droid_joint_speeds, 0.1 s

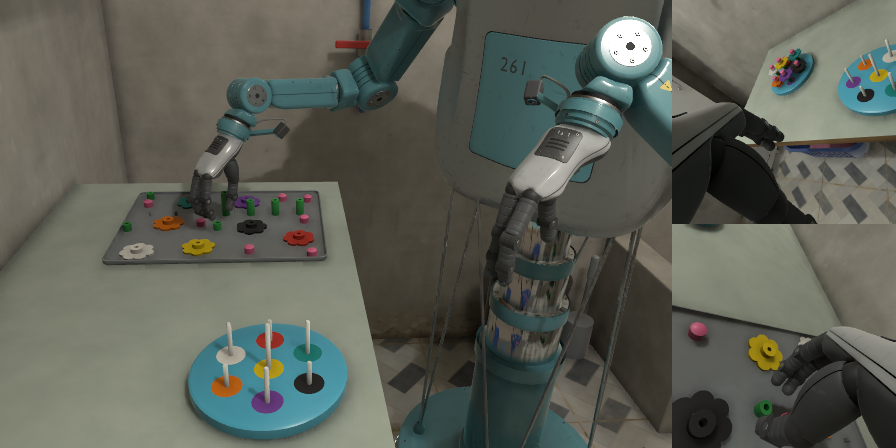R joints -15 36 25 103 52 -59 -19, 367 -479 828, 0 0 -100, 100 9 0, 34, tips 15 22 124, 24 71 126, 7 71 125. L joints 37 29 -47 139 17 -113 58, 388 132 991, 0 0 -100, -100 0 0, 96, tips 15 12 123, 21 -106 124, 4 -106 125. Torso joints 353. Base. Camera 931 357 1290, -65 -61 -44, -69 72 2

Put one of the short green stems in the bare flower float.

[0.10, 0.01, -0.07, -0.15, 0.01, 0.05, -0.06, 0.64, 0.000, 0.000, 0.000, 0.000, 0.000, 0.000, 0.000, 0.000, 0.000, 0.00, 0.00, 0.00, 0.00, 0.00, 0.00, 0.00, 0.00, 0.000, 0.000, 0.000, 0.000, 0.000, 0.000, 0.000, 0.000, 0.000, 0.000, 0.000, 0.000, 0.00]
